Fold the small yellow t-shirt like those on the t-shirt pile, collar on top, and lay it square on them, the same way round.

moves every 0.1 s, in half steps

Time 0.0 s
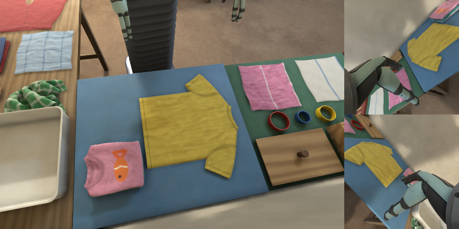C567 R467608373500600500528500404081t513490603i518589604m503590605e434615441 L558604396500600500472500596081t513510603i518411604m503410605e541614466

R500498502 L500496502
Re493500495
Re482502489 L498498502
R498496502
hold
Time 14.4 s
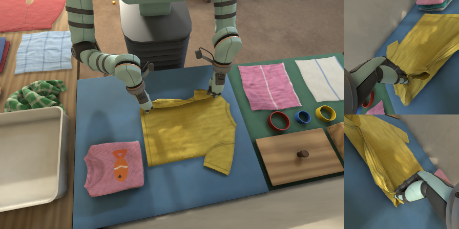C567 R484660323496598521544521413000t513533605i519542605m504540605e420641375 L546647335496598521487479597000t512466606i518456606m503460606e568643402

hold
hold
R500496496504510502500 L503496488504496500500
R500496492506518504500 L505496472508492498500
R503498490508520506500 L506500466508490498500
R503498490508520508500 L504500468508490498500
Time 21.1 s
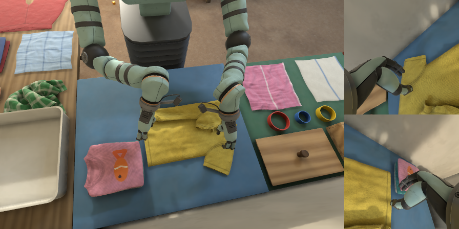C567 R487651295500600500458500409037t513515605i517564605m503564605e438629359 L555653289501600500463500593037t513486604i518436606m503436605e572625380

B504500500
B516500500
L500498500 B530500500
R501504490 L500504492 B538500500
B538500499
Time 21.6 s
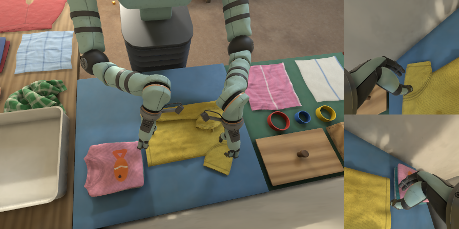C567 R489651285500600500458500409037t513515605i517564605m503564605e440628347 L557653279501600499463501593037t513486604i518436606m503436605e574625368

B530500499
B516500500
hold
hold
hold
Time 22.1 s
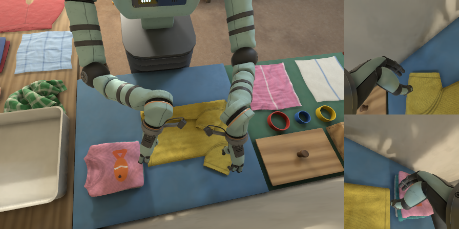C567 R490650277500600499458500409037t513515605i517564605m503564605e441629340 L558653271501600499463501593037t513486604i518436606m503436605e575626361

hold
hold
hold
hold
hold
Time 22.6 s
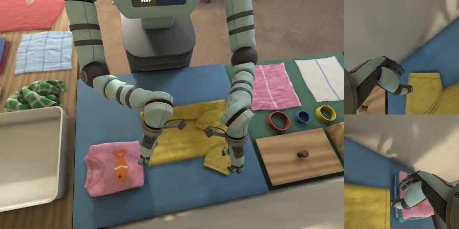C567 R490651276500600500458500409037t513515605i517564605m503564605e441628340 L558654270501600500463500593037t513486604i518436606m503436605e575625361

R500502504500502500500 L500500502
R500512498500506500500 L500508496
R502518496500508500500 L500514492500498500500
R502520496500510500500 L500516492
R500522498500512500500 L500518494500498500500
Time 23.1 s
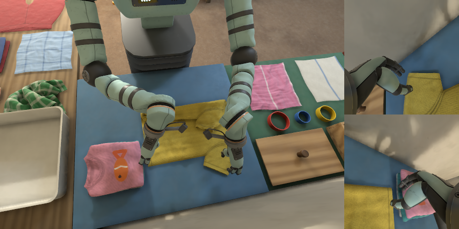C567 R491655275500600500453500412037t513515605i517564605m503564605e443628340 L558657268500600500462500592037t513486604i518436606m503436605e574625360

R502522498498512500500 L500518494500498500500
R502522498498510500500 L502516494500496500500
R502520498500510500500 L502514492
R502518498500510500500 L500512492
R500514498500506500500 L500510496
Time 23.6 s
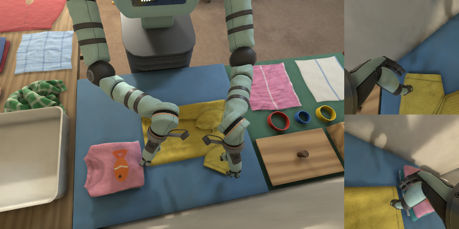C567 R491662274500600500444500417037t513515605i517564605m503564605e446628340 L559662266500600500460500592037t513486604i518436606m503436605e573624358

R500506500 L500504500
L498500502
hold
hold
R500502502500502500500 L500500502500498500500
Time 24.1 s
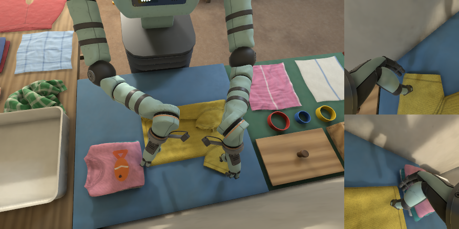C567 R492663274500600500443500418037t513515605i517564605m503564605e447628340 L559663266500600500460500592037t513486604i518436606m503436605e572624358

R500506502 L498504502
R500508502 L498508502
R500512502m500499500 L498510504
R502512500 L498510504498500502500
R502512500 L498510502
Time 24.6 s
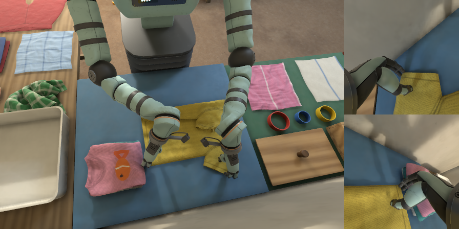C567 R492666274500600500442500418037t513515605i517564605m503564605e447628340 L558666266500600500459500591037t513486604i518436606m503436605e572625359

R500510502 L500510502
R500508502 L498508502
hold
Rm500501501
L500500502
hold
R500502502t500503500i500498500m500498500 Lt500498500i500504500m500503500
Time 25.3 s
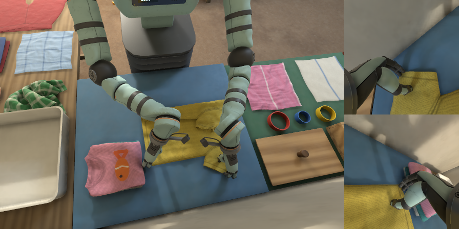C567 R492668273500600500442500418036t513515605i517564605m503563605e448628340 L558668266500600499459501591037t513485604i518436606m503436605e572625359

R502502504t500505500i500496500m500495500 L498500504t500495500i500506500m500505500
R502502506 L498500506
R502502508t500505500i500496500m500495500 L498500508i500506500m500505500
R502502508t500505500i500496500m500496500 L498500508t500496500i500506500m500505500
R504502508t500504500m500496500 L498500508t500496500i500506500m500505500
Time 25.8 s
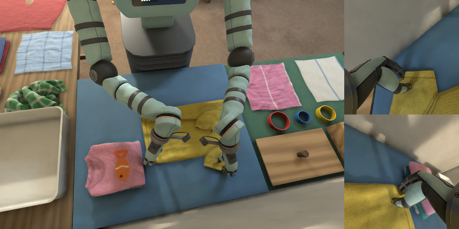C567 R493668275500600500442500418025t513520605i517558605m503557605e448629341 L558668267500600499459501591024t513480604i518444606m503444605e572626360

R504502508t500505500i500496500m500496500e498498498 L496500510t500496500i500507500m500505500
R502502508t500504500i500496500m500496500 L496500510t500496500i500507500m500505500
R502502506t500504500m500496500 L498500508t500496500i500507499m500505500
R504502506t500504500i500496500m500496500 L498500508t500496500i500507499m500505500
R504502508t500504500i500496500m500496500 L496500508t500496500i500507500m500505500
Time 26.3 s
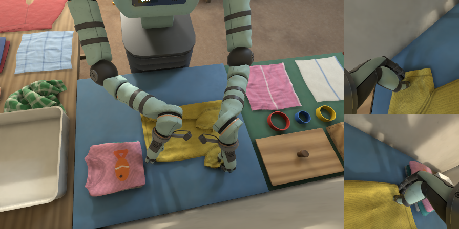C567 R494668276500600500442500418012t513527604i517553605m503551605e448629341 L557668269500600499459501591009t513474604i518453605m504451605e572627361

R502502508t500504500 L496500508t500496500m500505500
R502502508t500503500i500496500m500496500 L498500508t500496500i500506499m500505500
Rt500503500i500496500 Lt500495500i500507498m500505500
Rt500503500i500496500m500496500 L498500504t500495500m500505500
Rt500503500i500496500 Lt500494500m500505500
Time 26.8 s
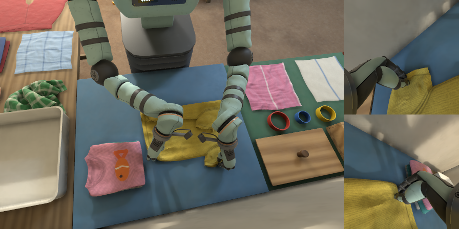C567 R495668277500600500442500418002t513532604i517547605m503546604e448629342 L556668270500600499459501591000t513470605i518458605m503458606e572628362

Rt500504500i500496500m500496501 Lt500493500m500505500
Ri500495500 Lt500493498i499505498m500502499
Rt499504500i500495500m500496501 L500502502t501486495i498510496m500505497
Rt499505500i500494499m500495500 Lt502479492i498514494m501507496
Ri500493498m500495500 Lt502479492i498515493
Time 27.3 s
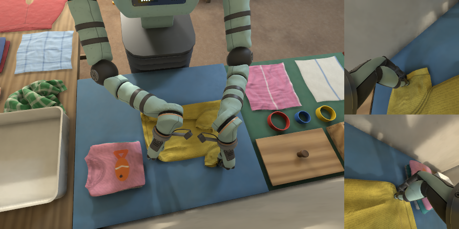C567 R495668277500600500442500418000t513533606i518545606m503542606e448629342 L556668270500600499459501591000t512469605i517458605m503460606e572628362

Rt500509497i500492497m500497498
Rt501517494i499488495m501495497
Rt502522491i498485494m501493496 Lm500507496
hold
Li496513494
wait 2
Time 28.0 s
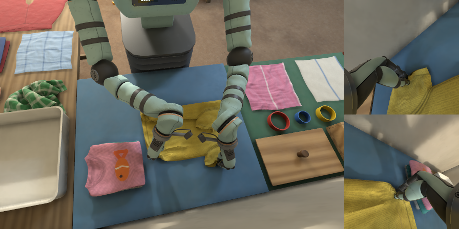C567 R495668277500600500442500418000t513533606i517543606m504541606e448629342 L556668270500600499459501591000t513469605i520460605m504460606e572628362

hold
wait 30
R500498504 L500486504
R500494504500498498500 L500472508
R498490506498496498500 L497466512
R498486508498494500500 L495466514498502500500
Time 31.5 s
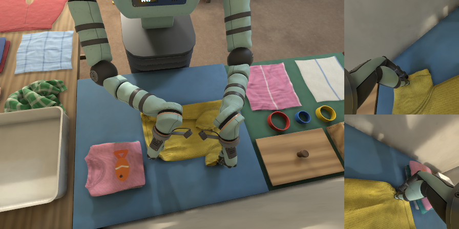C567 R495667277501600499444500417000t513533606i517543606m504541606e447630342 L556663271499600499459501591000t513469605i520460605m504459606e573629363

R498486508498492500500 L495466516498504500500
R498486508496492500500 L497470518498504498500e514500507
R498488508496490500500 L497474520498504498500
R498490508496488500500 L497474520496504500500
R498490508496486500500 L495476522496506500500
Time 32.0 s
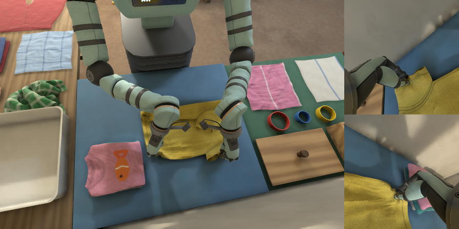C567 R494664279501600496452497412000t513533606i517543606m504541606e443632343 L556656276500600496463504593000t513469605i520460605m504459606e576630366

R496490510496484500500 L495478524496506500500
R497490512496484500500 L495478526496506498500
R498490510496484500500 L495480528496508498500
R498492510496482500500e470494495 L495480528496508498500
R495492512494480500500e466492492 L495482528496508500500
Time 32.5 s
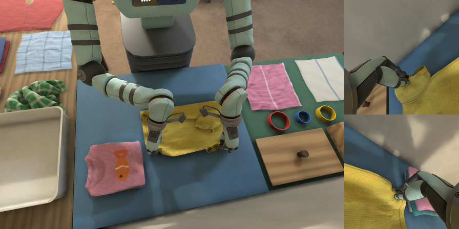C567 R494662281502600492468493406000t513533606i517543606m504541606e436632343 L554651282501600492470508595000t513469605i520460605m504460606e579633371

R495492512494480500500 L495484530496508500500
R495492512496480502500 L494486532494508498500
R497492512494480502500 L494488532494508498500
R497494512494478502500 L494490532496508498500
R497494512494478502500 L494490532494508498500
